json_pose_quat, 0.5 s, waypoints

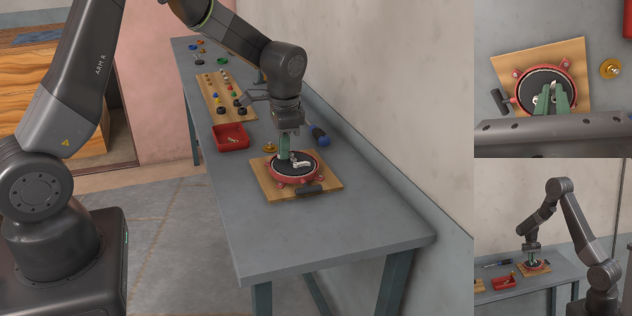R 562 155 61, 0 0 -100, 12 99 0, 9. Base. Camera 309 -584 542, 15 83 -53, 97 -22 -6
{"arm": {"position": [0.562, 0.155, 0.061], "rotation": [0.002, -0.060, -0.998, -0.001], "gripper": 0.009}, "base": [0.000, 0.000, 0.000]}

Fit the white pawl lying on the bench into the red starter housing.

{"arm": {"position": [0.562, 0.154, 0.055], "gripper": 0.006}}
